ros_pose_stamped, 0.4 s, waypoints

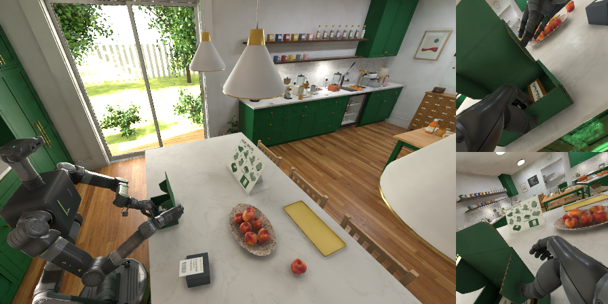R 583 -129 164, 14 87 -47, 99 -12 9, 65, tips 16 5 124, 22 85 126, 4 85 126, -13 86 122, -27 88 109. L 444 -34 48, 16 -1 -99, -99 2 -16, 0, tips 14 -39 124, 21 -52 124, 4 -52 125, -12 -53 122, -28 -54 110. Base. Camera 613 -997 1042, 30 80 -53, 93 -36 -1
right_pose: {position: {x: 0.5834, y: -0.1292, z: 0.1635}, orientation: {x: -0.626, y: -0.586, z: -0.408, w: 0.313}}
right_gripper: {position: 0.0648}
right_thumb: {thumb_x: 0.0160, thumb_y: 0.0052, thumb_z: 0.1242}
right_index: {index_x: 0.0215, index_y: 0.0848, index_z: 0.1259}
right_middle: {middle_x: 0.0036, middle_y: 0.0852, middle_z: 0.1257}
right_ring: {ring_x: -0.0127, ring_y: 0.0862, ring_z: 0.1218}
right_little: {little_x: -0.0271, little_y: 0.0878, little_z: 0.1091}
left_pose: {position: {x: 0.4440, y: -0.0344, z: 0.0478}, orientation: {x: -0.696, y: 0.713, z: -0.061, w: 0.053}}
left_gripper: {position: 0.0000}
left_thumb: {thumb_x: 0.0140, thumb_y: -0.0391, thumb_z: 0.1238}
left_index: {index_x: 0.0209, index_y: -0.0518, index_z: 0.1243}
left_middle: {middle_x: 0.0042, middle_y: -0.0518, middle_z: 0.1247}
left_ring: {ring_x: -0.0121, ring_y: -0.0526, ring_z: 0.1217}
left_little: {little_x: -0.0278, little_y: -0.0539, little_z: 0.1097}
base: {forward: 0.0000, left: 0.0000, turn_left: 0.000}

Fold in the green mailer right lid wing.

right_pose: {position: {x: 0.5780, y: -0.1107, z: 0.1732}, orientation: {x: -0.624, y: -0.588, z: -0.407, w: 0.315}}
right_gripper: {position: 0.0507}
right_thumb: {thumb_x: 0.0147, thumb_y: 0.0139, thumb_z: 0.1242}
right_index: {index_x: 0.0208, index_y: 0.0783, index_z: 0.1251}
right_middle: {middle_x: 0.0036, middle_y: 0.0771, middle_z: 0.1249}
right_ring: {ring_x: -0.0127, ring_y: 0.0787, ring_z: 0.1218}
right_little: {little_x: -0.0279, little_y: 0.0791, little_z: 0.1092}
left_pose: {position: {x: 0.4444, y: -0.0336, z: 0.0375}, orientation: {x: -0.699, y: 0.711, z: -0.057, w: 0.051}}
left_thumb: {thumb_x: 0.0170, thumb_y: -0.0563, thumb_z: 0.1175}
left_index: {index_x: 0.0207, index_y: -0.0445, index_z: 0.1216}
left_middle: {middle_x: 0.0041, middle_y: -0.0468, middle_z: 0.1229}
left_ring: {ring_x: -0.0118, ring_y: -0.0505, ring_z: 0.1208}
left_little: {little_x: -0.0271, little_y: -0.0523, little_z: 0.1092}
base: {forward: 0.0001, left: 0.0000, turn_left: 0.000}
